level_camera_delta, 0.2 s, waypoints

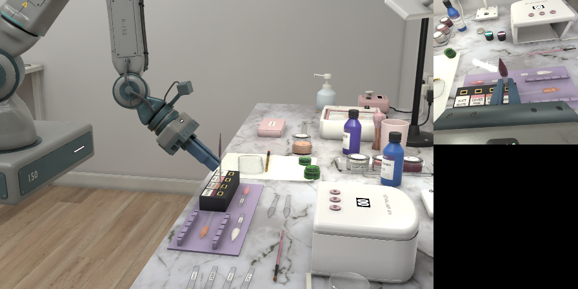R -9 338 1014, 75 65 -14, -21 3 -98, 8. Base. Camera 440, 0 28 96, 100 1 0

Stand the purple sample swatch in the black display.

R500506499500500500492 B500500500
